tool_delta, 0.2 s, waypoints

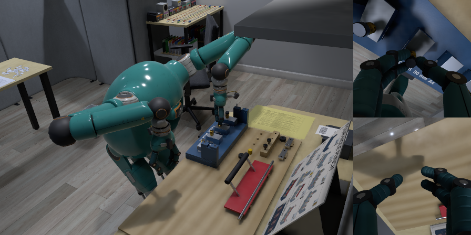R -91 709 845, -1 100 0, 77 1 63, 28, tips 0 -23 145, 12 22 146, -12 21 146. L 141 749 1193, 0 100 0, 3 0 -100, 8, tips 0 14 145, 12 -11 147, -12 -12 146. Base. Camera 852, -4 52 86, 100 7 0

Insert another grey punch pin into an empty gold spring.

R500500500500500500501t500500500i500500500m500500500 L500500502500500500503t500503500i500498500m500498500
